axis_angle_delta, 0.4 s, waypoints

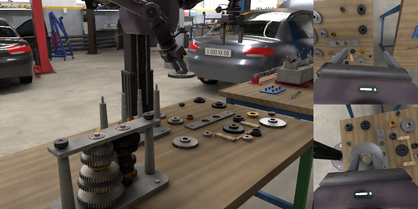R 415 -85 222, -6 56 -83, 99 11 0, 37. L 427 208 328, 0 0 -100, 0 100 0, 110. Base. Camera 1383 -868 439, -79 54 -29, 56 83 -1

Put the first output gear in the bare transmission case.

right position: 3.9 -15.3 1.5; rotation: 0.00 0.01 -1.00 28.2; gripper: 0.0
left position: 0.0 -0.1 0.0; rotation: 0.54 -0.84 0.02 0.1
